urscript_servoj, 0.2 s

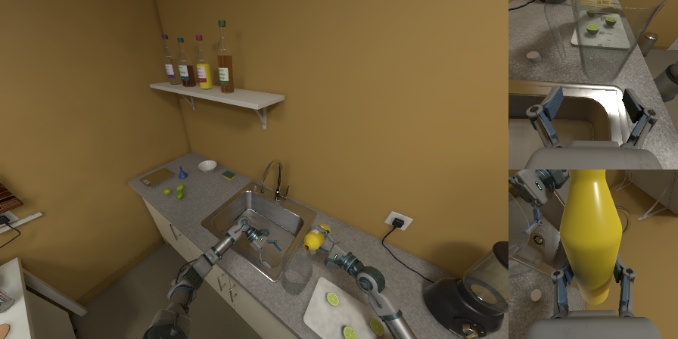R joints 45 30 -47 102 -102 28 -91, 571 28 1124, 46 88 -10, 38 -9 92, 58. L joints 32 33 -23 82 -76 89 -76, 483 157 960, -13 -89 -44, -99 13 3, 96. Torso joints 432. Base. Camera 72 44 1753, 72 40 -57, 48 -88 0
servoj([0.7923, 0.5189, -0.8185, 1.7836, -1.7719, 0.4963, -1.5901]) # right
rq_move(101) # right
servoj([0.5545, 0.5824, -0.4083, 1.4337, -1.3349, 1.5530, -1.3242]) # left
rq_move(1) # left
set_torso([0.432])
set_base([0.000, 0.000, 0.0000])

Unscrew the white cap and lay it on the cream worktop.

servoj([0.7818, 0.5024, -0.8353, 1.8017, -1.8213, 0.4744, -1.6149]) # right
rq_move(137) # right
servoj([0.4859, 0.5959, -0.3709, 1.4758, -1.2779, 1.5496, -1.3750]) # left
rq_move(0) # left
set_base([0.000, 0.000, 0.0001])
